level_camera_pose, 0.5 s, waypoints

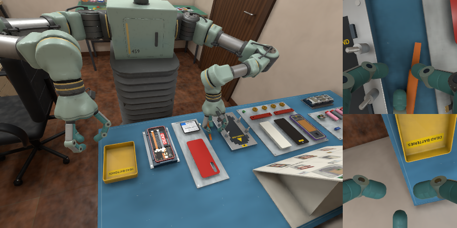R -203 389 244, 11 93 -36, 87 -27 -43, 36, tips 0 -26 133, 22 13 133, -22 13 133. L 235 519 438, 23 95 -22, -80 6 -59, 34, tips 0 25 147, 22 -12 147, -22 -13 146. Base. Camera 1345, 6 71 70, 100 -9 0
R449597311511593464587473457036t500500500i500500500m500500500 L559630359523595478420506441034t500500500i500500500m500500500 B500500500

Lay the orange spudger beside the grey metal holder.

L557630362502600498401501484034
